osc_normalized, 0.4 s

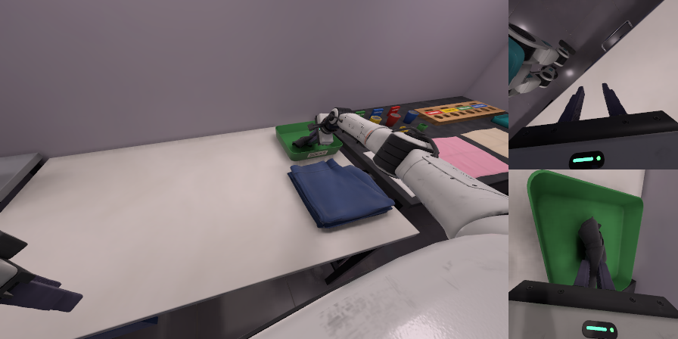R 704 -560 861, 57 -10 -81, 77 -26 58, 14. L 321 261 1012, 0 0 -100, 65 76 0, 45. Base. Head -22 45. Camera 146 -30 1370, 66 -27 -71, -37 -93 0

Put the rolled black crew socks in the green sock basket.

[-0.056, 0.008, -0.034, 0.023, 0.057, 0.001, 0.81, 0.000, 0.000, 0.000, 0.000, 0.000, 0.000, 0.30, 0.000, 0.000, 0.000, 0.000, 0.000]
